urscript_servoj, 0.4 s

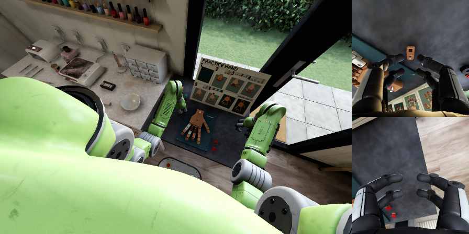R joints 11 -20 76 42 138 121 -125, 483 -275 59, 0 0 -100, -29 -96 0, 25, tips 18 -21 130, 18 20 130, -18 20 131, -18 -20 130. L joints -2 -4 24 90 145 127 -1, 496 141 39, 14 -18 -97, 77 63 0, 26, tips 18 21 147, 18 -21 146, -18 -21 147, -18 21 147. Torso joints 699. Base. Camera 91 23 765, 41 17 -90, 38 -93 0
servoj([0.1897, -0.3566, 1.3350, 0.7360, 2.4118, 2.1169, -2.1885]) # right
rq_move(205) # right
set_thumb([0.018, -0.021, 0.130]) # right
set_index([0.018, 0.020, 0.130]) # right
set_middle([-0.018, 0.020, 0.131]) # right
set_ring([-0.018, -0.020, 0.130]) # right
servoj([-0.0338, -0.0664, 0.4187, 1.5749, 2.5305, 2.2150, -0.0177]) # left
rq_move(202) # left
set_thumb([0.018, 0.021, 0.147]) # left
set_index([0.018, -0.021, 0.146]) # left
set_middle([-0.018, -0.021, 0.147]) # left
set_ring([-0.018, 0.021, 0.147]) # left
set_torso([0.699])
set_base([0.000, 0.000, 0.0000])

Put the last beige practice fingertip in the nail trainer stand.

set_middle([-0.018, 0.021, 0.130]) # right
servoj([-0.0340, -0.0642, 0.3890, 1.5665, 2.5658, 2.1552, 0.0117]) # left
rq_move(234) # left
set_thumb([0.018, 0.013, 0.147]) # left
set_index([0.018, -0.013, 0.146]) # left
set_middle([-0.018, -0.012, 0.147]) # left
set_ring([-0.018, 0.011, 0.147]) # left
set_base([0.000, 0.000, 0.0001])
